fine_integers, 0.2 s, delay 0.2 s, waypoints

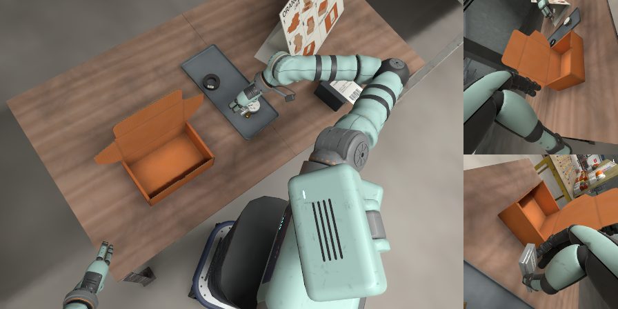R 291 -390 158, 17 -12 -98, 61 79 1, 22, tips 13 20 104, 17 60 106, 4 50 103. L 444 189 244, 22 -15 -96, -8 98 -17, 81, tips 12 10 103, 18 -89 104, 4 -89 106. Base. Camera 240 163 1179, 2 -36 -93, -93 -35 12
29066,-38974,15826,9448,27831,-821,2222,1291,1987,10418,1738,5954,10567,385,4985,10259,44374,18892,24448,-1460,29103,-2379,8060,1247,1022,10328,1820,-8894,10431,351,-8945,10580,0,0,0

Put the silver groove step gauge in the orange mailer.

31780,-34995,15138,9472,27833,-720,756,1593,3904,9817,1674,3983,9957,333,5016,10232,44293,18891,24554,-1494,28936,-2323,8060,1250,1045,10361,1828,-8917,10432,353,-8967,10577,-3,-17,6
